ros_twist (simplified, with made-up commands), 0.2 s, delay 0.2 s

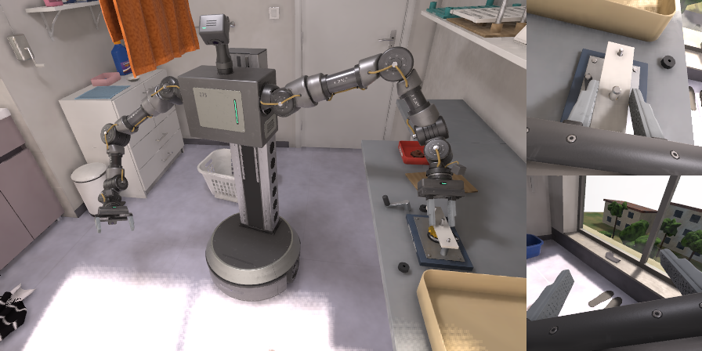R 538 -303 707, 60 80 -7, 74 -53 41, 110. L 306 814 896, 75 17 -64, 23 -97 0, 39. Base. Camera 1077 644 1514, -74 -37 -56, -41 91 -7

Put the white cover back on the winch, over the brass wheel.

right_twist: {linear: {x: 0.000, y: 0.000, z: 0.000}, angular: {x: 0.00, y: 0.00, z: 0.00}}
right_gripper: {position: 0.110}
left_twist: {linear: {x: 0.000, y: 0.000, z: 0.000}, angular: {x: 0.00, y: 0.00, z: 0.00}}
left_gripper: {position: 0.052}
cmd_vel: {linear: {x: 0.000, y: 0.000}, angular: {z: 0.00}}
